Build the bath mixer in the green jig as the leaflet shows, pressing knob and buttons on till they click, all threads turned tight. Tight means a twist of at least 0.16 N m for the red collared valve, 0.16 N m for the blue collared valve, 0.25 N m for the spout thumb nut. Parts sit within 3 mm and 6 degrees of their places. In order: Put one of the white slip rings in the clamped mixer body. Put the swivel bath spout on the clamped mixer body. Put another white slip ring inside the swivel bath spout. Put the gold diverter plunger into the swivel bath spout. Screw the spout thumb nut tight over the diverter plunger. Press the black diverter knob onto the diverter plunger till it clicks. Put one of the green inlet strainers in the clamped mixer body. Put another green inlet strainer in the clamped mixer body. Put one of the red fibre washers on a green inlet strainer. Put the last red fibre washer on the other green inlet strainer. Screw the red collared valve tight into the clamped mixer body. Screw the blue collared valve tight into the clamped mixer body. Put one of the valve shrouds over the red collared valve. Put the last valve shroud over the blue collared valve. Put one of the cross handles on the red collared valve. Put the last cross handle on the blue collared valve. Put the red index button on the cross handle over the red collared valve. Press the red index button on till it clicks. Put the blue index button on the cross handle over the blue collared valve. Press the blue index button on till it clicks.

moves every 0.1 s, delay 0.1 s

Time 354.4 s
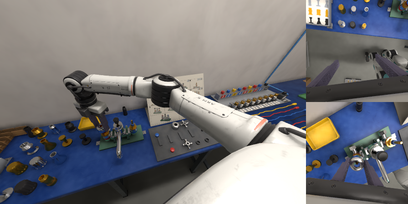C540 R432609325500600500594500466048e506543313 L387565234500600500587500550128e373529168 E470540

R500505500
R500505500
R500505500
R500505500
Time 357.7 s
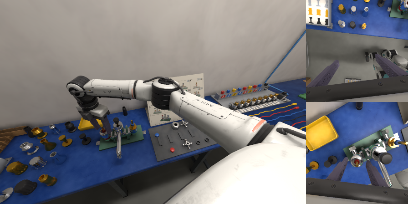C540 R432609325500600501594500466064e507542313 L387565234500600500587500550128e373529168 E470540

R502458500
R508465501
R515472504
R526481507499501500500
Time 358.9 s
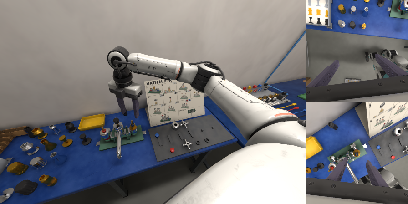C540 R474593334499600500592501460064e551541327 L387566234500600500587500550128e373529167 E470540

R552511512499503499500
R552511512499503499500
R551511512500503499500
R551512512500503499500
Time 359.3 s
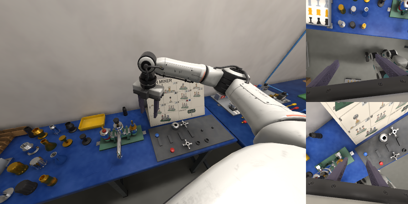C540 R497598340500600500590500456064e573543324 L387566234500600500587500550128e373529167 E470540

R551512512500503500500
R550515511499503500500
R547518511499503499500
R541523510500502499500
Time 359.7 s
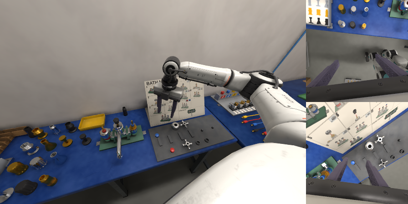C540 R520604345499600500587500452064e591544316 L388566234500600500587500550128e373529167 E470540

R533527508
R523531505
R514533503
R507530502
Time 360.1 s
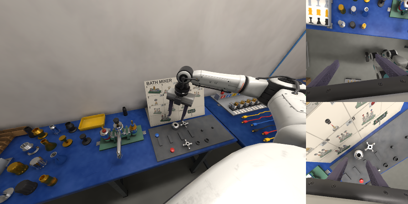C540 R533617348500600500587500451064e598546311 L387566234500600500587500550128e373529167 E470540

R502525501
R499518500
R500512500
R500506500
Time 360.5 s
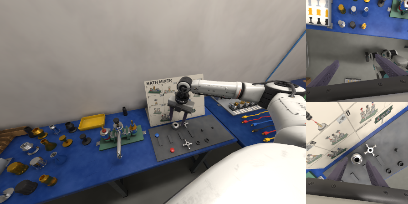C540 R534627348500600500587500451064e598549311 L387566234500600500587500550128e373529167 E470540

hold
hold
hold
R500507500
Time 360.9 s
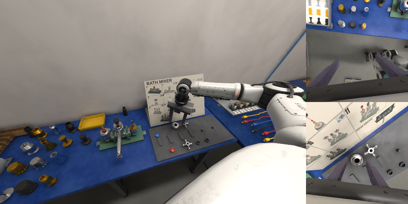C540 R534628348500600500587500451064e598549311 L387566234500600500587500550128e373529167 E470540

R500514500
R500518500
R500517500
R500513500
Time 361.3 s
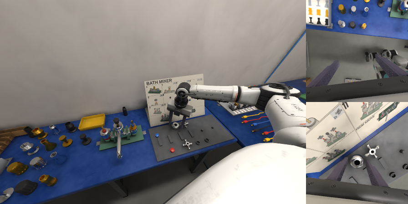C540 R534635348500600500587500451064e597551311 L387566234500600500587500550128e373529167 E470540

R500509499
R500505499
hold
hold
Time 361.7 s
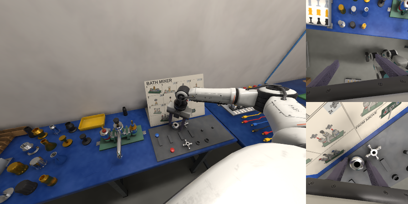C540 R534637348500600500587500451064e597552311 L387566234500600500587500550128e373529167 E470540

R500500501500500500482
hold
R500499500
hold
hold
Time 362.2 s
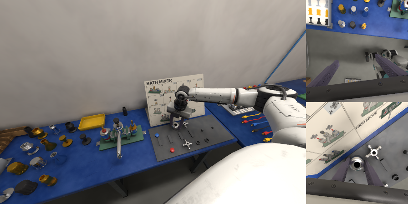C540 R534637348500600500587500451049e597552311 L387566234500600500587500550128e373529167 E470540

hold
R498491500
R494480499e500491502
R484474496
R473472494500499500500
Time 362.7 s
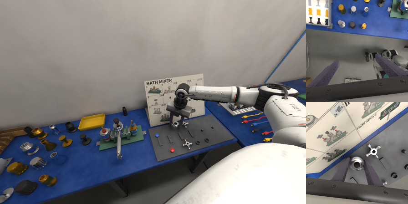C540 R532632347500600500587500450049e596549312 L387566234500600500587500550128e373529167 E470540

R463471493500497500500
R457471492500496500500
R454473490500496500500
R453474490500496500500
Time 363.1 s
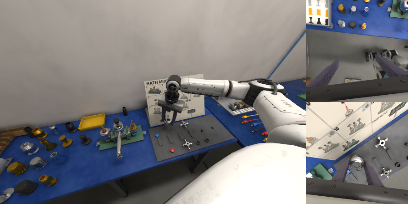C540 R515619344500600500589500454049e583549319 L387566234500600500587500550128e373529167 E470540

R453475490499496500500
R453475490499496500500
R453475491500496500500
R454476491501496501500
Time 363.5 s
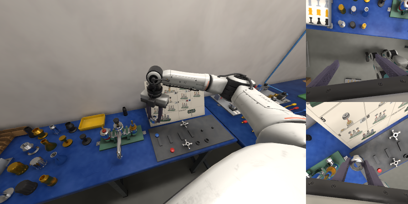C540 R494608340501600500592499460049e564547326 L387566234500600500587500550128e373529167 E470540

R458480491500496501500
R462483492500496500500
R467488493
R472495494500499501500
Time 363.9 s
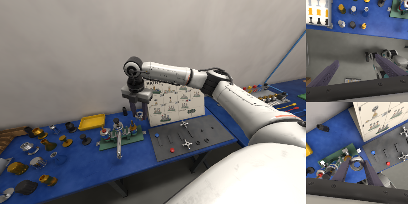C540 R476599336500600500594500466049e547544327 L387566234500600500587500550128e373529167 E470540

R482505497500499501500
R489513499
R495519499
R499521499
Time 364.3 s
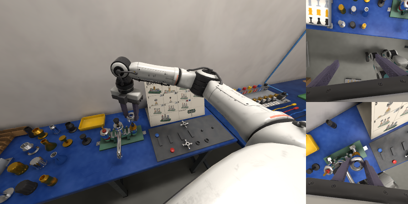C540 R468602335500600500594500466049e542546326 L388566234500600500587500550128e373529167 E470540

R500518500
R500513500
R500506500
hold
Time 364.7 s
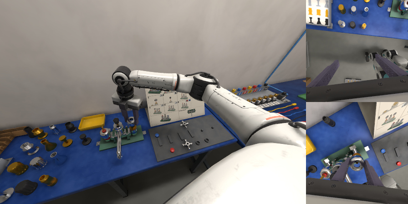C540 R468609334500600500594500466049e543549326 L387566234500600500587500550128e373529167 E470540

hold
hold
R500500501
R500501501
R500503500
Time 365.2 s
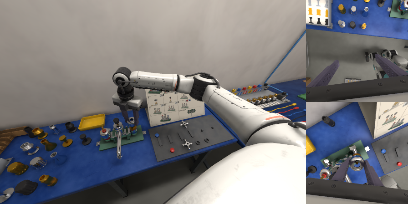C540 R468610335500600500594500466049e543549326 L387566234500600500587500550128e373529167 E470540

R500505500
R500506500
R500506500
R500505500
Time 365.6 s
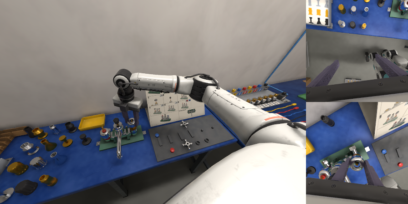C540 R468612335500600500594500466049e543550326 L387566234500600500587500550128e373529167 E470540

R500505500
R500505500
R500505500
R500506500
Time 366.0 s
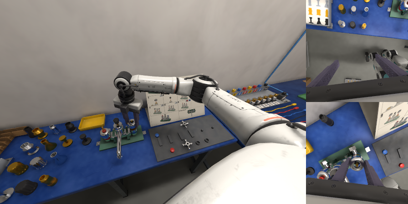C540 R468614335500600500594500466049e543551326 L387566234500600500587500550128e373529167 E470540

R500506499
R500505499
R500505500
R500506501
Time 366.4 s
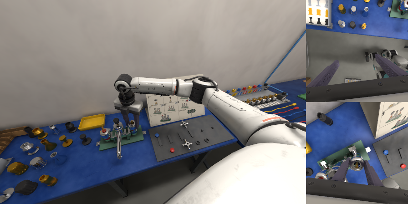C540 R468617335500600500594500466049e543552326 L387566234500600500587500550128e373529167 E470540

R500505500
R500505500
R500505500
R500506500
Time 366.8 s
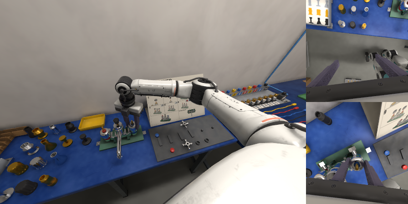C540 R468619335500600500594500466049e543553325 L387566234500600500587500550128e373529167 E470540

R500505500
R500503500
hold
hold
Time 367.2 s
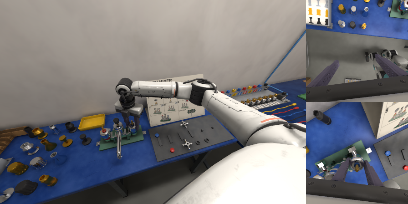C540 R468621335500600500594500466049e543554325 L387566234500600500587500550128e373529167 E470540

hold
R500500500500500500523
hold
hold
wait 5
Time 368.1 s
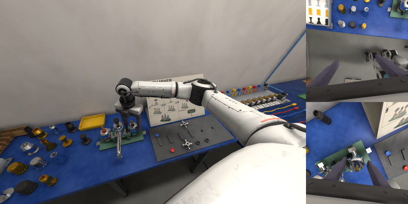C540 R468621335500600500594500466072e543554325 L387566234500600500587500550128e373529167 E470540

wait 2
R500490500
R500480500
R500471500
R501467500
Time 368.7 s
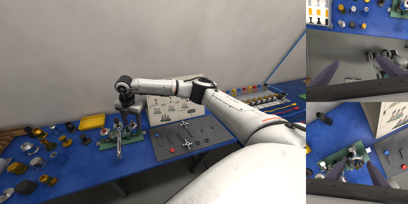C540 R468615335500600500594500466072e543550326 L387566234500600500587500550128e373529167 E470540

R504469500
R509474502
R520482504500498499500
R531490507500496499500
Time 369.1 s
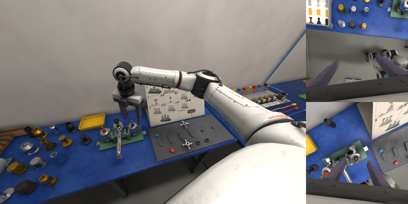C540 R471602335500600500594500467072e547545327 L387566234500600500587500550128e373529167 E470540

R541497509500493500500
R547503510500489500500
R550508510499487500500
R550511510499487499500
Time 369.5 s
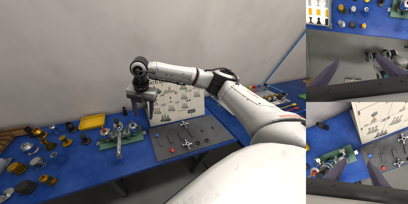C540 R490602339499600501598501480072e566545326 L388566234500600500587500550128e373529167 E470540

R549512511500488499500
R549512511500488500500
R550511510500487500500
R549511510500487499500
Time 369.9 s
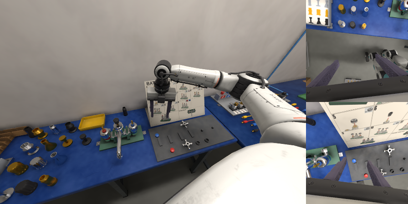C540 R512607344499600500600501499072e586545319 L388566234500600500587500550128e373529167 E470540

R549511511500487499500
R549513511500488499500
R546515510500489500500
R543518509500490500500
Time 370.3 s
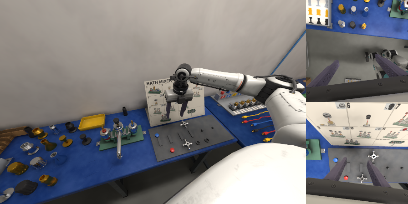C540 R534612348500600500598500518072e601544310 L388566234500600500587500550128e373529167 E470540

R536521508500494499500
R527522506500497499500
R516523503
R508521502
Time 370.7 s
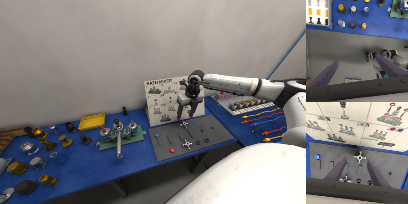C540 R548622351500600500597500526072e606544305 L387566234500600500587500550128e373529167 E470540

R502516501
R500511500
R500506500
hold
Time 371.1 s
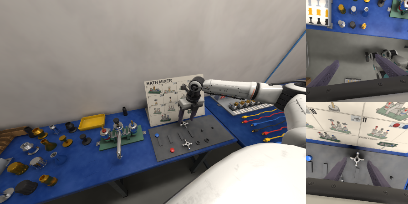C540 R549628352500600500596500526072e606545305 L387566234500600500587500550128e373529167 E470540

hold
hold
R500506500
R500514500
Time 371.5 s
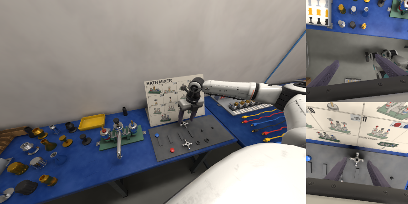C540 R549629352500600500597500526072e606546305 L387566234500600500587500550128e373529167 E470540

R500517500
R500516500
R499513499
R500509500e499499501
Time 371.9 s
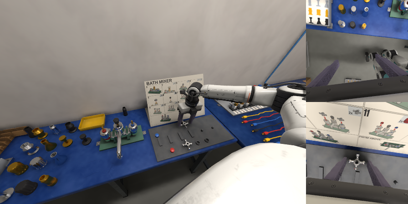C540 R549636351500600500597500526072e604547306 L387566234500600500587500550128e373529167 E470540

hold
hold
hold
R500500500500500500481
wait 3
